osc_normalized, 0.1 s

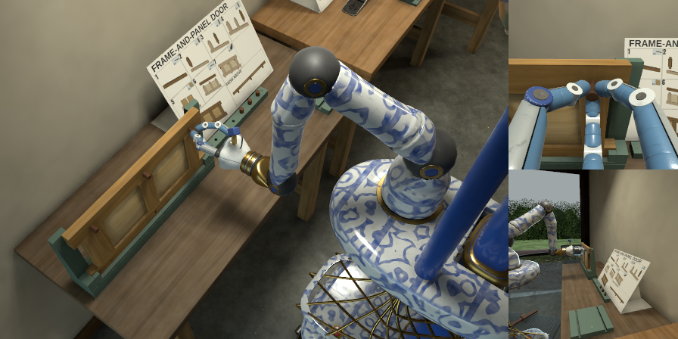R 580 173 247, 100 7 -1, 5 -87 -50, 8, tips 0 -12 145, 9 5 146, -11 6 146. Base. Camera -23 717 1242, 35 -45 -82, -79 -62 0

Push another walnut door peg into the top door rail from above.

[0.023, 0.003, -0.002, 0.000, 0.000, 0.000, 0.87, 0.000, 0.000, 0.000, 0.000, 0.000, 0.000, 0.000, 0.000, 0.000, 0.000, 0.000, 0.000]
